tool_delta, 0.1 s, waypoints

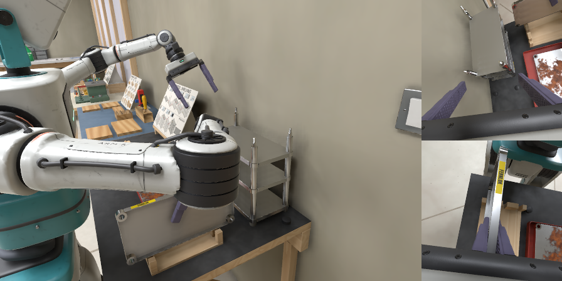R -119 444 554, -41 90 -14, -47 -8 88, 14. L -51 222 991, 47 83 -28, -83 32 -45, 128. Base. Camera 582, -2 38 92, 100 5 0

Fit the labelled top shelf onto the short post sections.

R506501487499499500486 L500501500499499500500 B500500500
